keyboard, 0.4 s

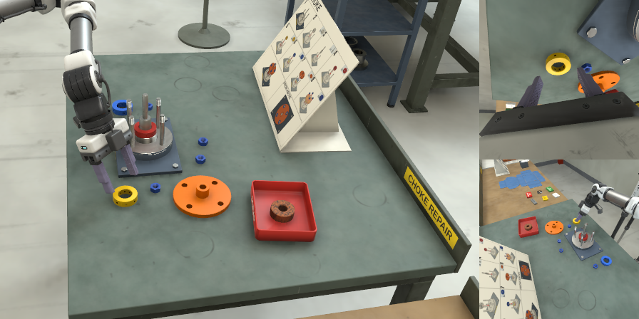R -179 842 953, 36 91 -23, 53 1 85, 68. Base. Camera 896, 6 62 78, 100 -10 0

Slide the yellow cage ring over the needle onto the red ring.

> a1 f32
